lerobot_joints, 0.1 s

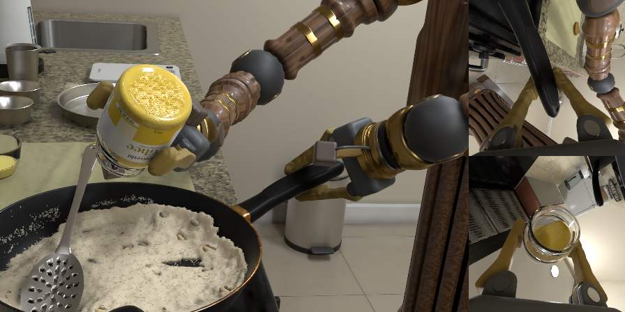R joints 47 29 135 70 56 -17 -45, 729 -198 211, 87 36 33, -12 82 -57, 73. L joints 96 6 58 81 -7 -22 5, 457 -159 88, -9 -82 -57, -4 -57 82, 19. Torso joints 481. Camera 1146 225 415, -76 -55 -36, -61 79 7
{"right_j1.pos": 46.8, "right_j2.pos": 29.0, "right_j3.pos": 134.7, "right_j4.pos": 69.8, "right_j5.pos": 55.8, "right_j6.pos": -17.3, "right_j7.pos": -44.7, "right_grip.pos": 73, "left_j1.pos": 96.1, "left_j2.pos": 6.0, "left_j3.pos": 57.7, "left_j4.pos": 81.5, "left_j5.pos": -7.0, "left_j6.pos": -21.9, "left_j7.pos": 5.5, "left_grip.pos": 19, "t1.pos": 481.4}

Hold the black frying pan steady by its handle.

{"right_j1.pos": 46.1, "right_j2.pos": 28.5, "right_j3.pos": 136.4, "right_j4.pos": 70.4, "right_j5.pos": 54.1, "right_j6.pos": -17.1, "right_j7.pos": -49.6, "right_grip.pos": 64, "left_j1.pos": 96.6, "left_j2.pos": 5.6, "left_j3.pos": 57.2, "left_j4.pos": 81.5, "left_j5.pos": -7.0, "left_j6.pos": -21.9, "left_j7.pos": 5.9, "left_grip.pos": 0, "t1.pos": 481.4}
